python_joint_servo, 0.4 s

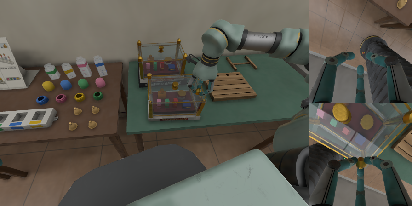R joints 100 67 -102 116 -120 104 -62, 416 -354 199, 0 0 -100, -21 -98 0, 19, tips 0 -16 146, 15 9 146, -16 9 146. L joints 121 78 -107 138 -114 116 -27, 299 344 272, 0 0 -100, 67 -74 0, 34, tips 0 25 146, 21 -13 147, -22 -13 147. Torso joints 407. Base. Camera 93 -26 636, 58 -21 -79, -34 -94 0
right.servo_j([1.738, 1.170, -1.772, 2.025, -2.102, 1.814, -1.078])
right.gripper.move(0.019)
right.move_thumb(0.000, -0.016, 0.146)
right.move_index(0.015, 0.009, 0.146)
right.move_middle(-0.016, 0.009, 0.146)
left.servo_j([2.119, 1.366, -1.859, 2.413, -1.992, 2.030, -0.469])
left.gripper.move(0.034)
left.move_thumb(0.000, 0.025, 0.146)
left.move_index(0.021, -0.013, 0.147)
left.move_middle(-0.022, -0.013, 0.147)
torso.move(0.407)
base.move(0.000, 0.000, 0.000)

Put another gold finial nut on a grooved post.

right.servo_j([1.756, 0.877, -1.795, 2.030, -2.032, 1.735, -1.672])
right.gripper.move(0.004)
right.move_thumb(0.000, -0.005, 0.141)
right.move_index(0.002, 0.001, 0.138)
right.move_middle(-0.003, 0.002, 0.139)
left.servo_j([2.120, 1.366, -1.858, 2.413, -1.991, 2.031, -0.469])
